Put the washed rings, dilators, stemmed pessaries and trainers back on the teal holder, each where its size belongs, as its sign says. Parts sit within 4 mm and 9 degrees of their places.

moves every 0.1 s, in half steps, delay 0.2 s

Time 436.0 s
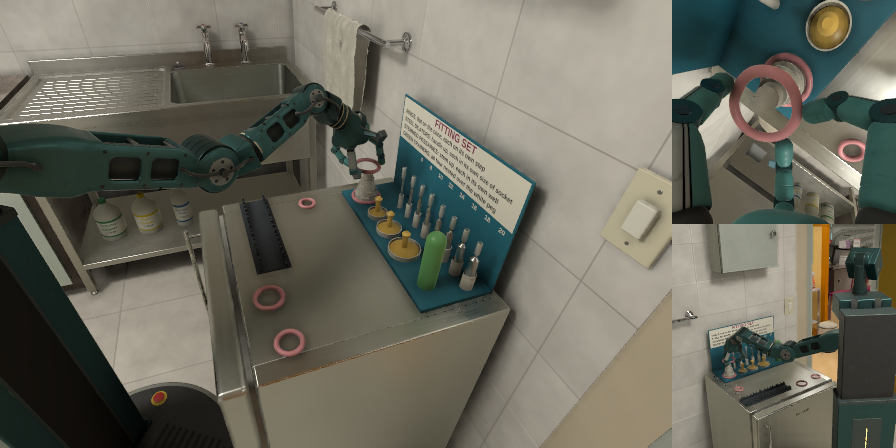C538 R517620466527595515412531465061t500439657i523513635m475514637e442581403

hold
R500500500502500499500
R500500500
hold
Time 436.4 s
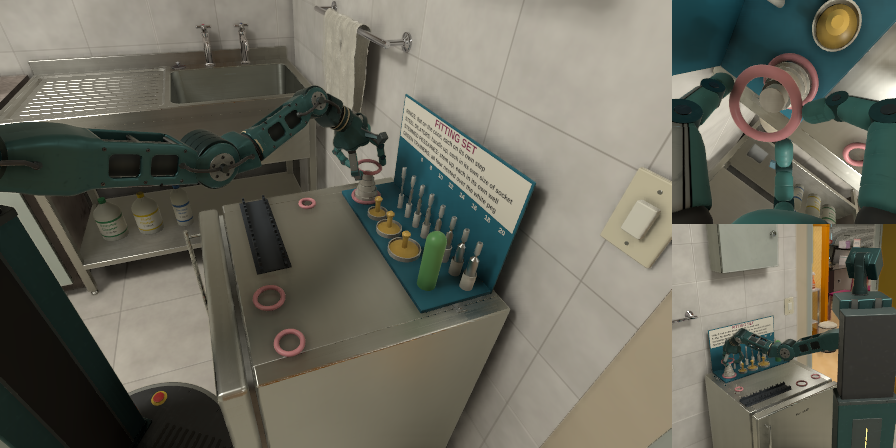C538 R518620467528595515412532465061t500439657i523513635m475514637e442581404

hold
R499504498497500497500
R501512496492500496500
R501530497
R500544500497500499500
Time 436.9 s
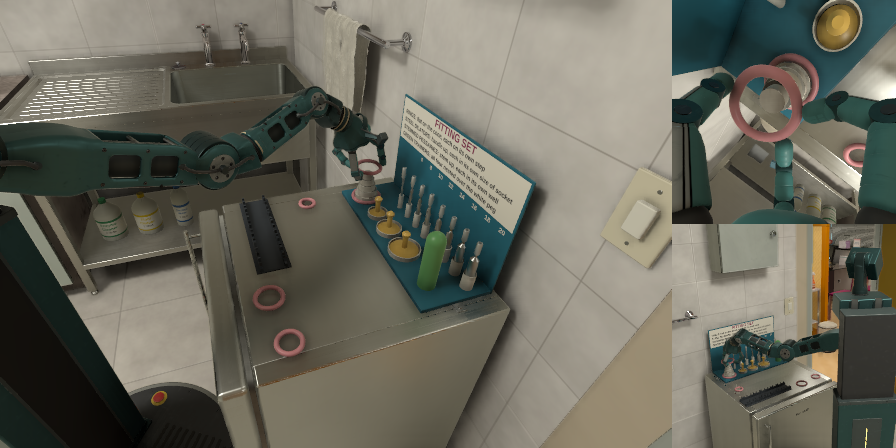C538 R518621467529595514412532464061t500439657i523513636m475514637e442581404

R499552498
R499550498
R500544500
R500534500
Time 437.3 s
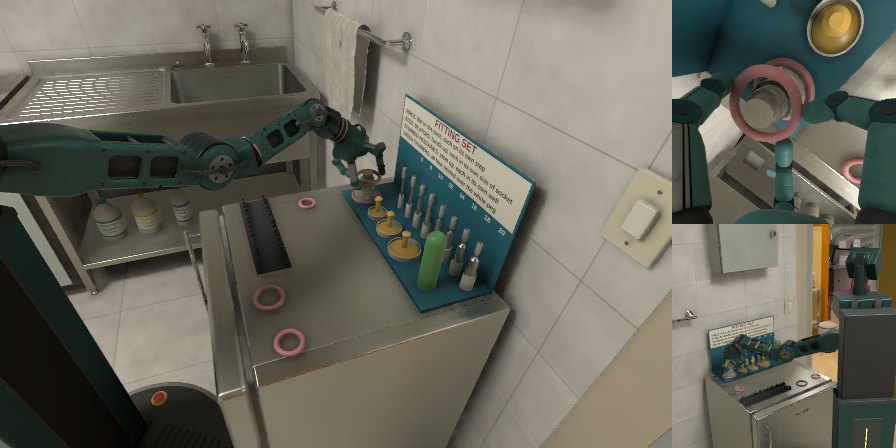C538 R518630466530595512413532464061t500439657i523513635m475514637e441582404

R500518500
hold
hold
hold
